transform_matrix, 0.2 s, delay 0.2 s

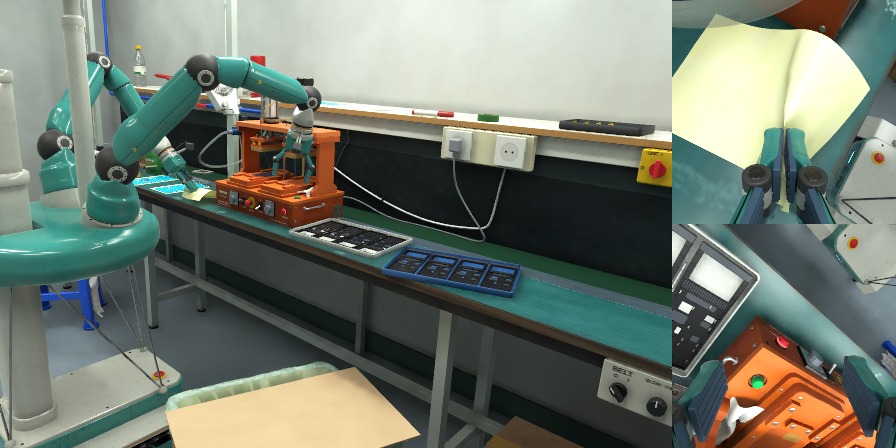R 469 -422 915, -2 26 -96, -71 68 20, 81. L 485 116 788, 33 -56 -76, -87 -50 0, 1. Camera -586 -1552 1218, 72 64 -28, 67 -74 4
right matrix: -0.707 -0.707 -0.021 0.469 -0.686 0.678 0.264 -0.422 -0.173 0.201 -0.964 0.915; gripper: 0.081
left matrix: 0.381 -0.865 0.326 0.485 -0.663 -0.501 -0.556 0.116 0.644 -0.004 -0.765 0.788; gripper: 0.001

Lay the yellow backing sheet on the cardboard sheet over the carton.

right matrix: -0.767 -0.640 -0.043 0.456 -0.605 0.701 0.378 -0.381 -0.212 0.316 -0.925 0.926
left matrix: 0.390 -0.855 0.342 0.464 -0.606 -0.518 -0.603 0.112 0.693 0.028 -0.720 0.824; gripper: 0.000
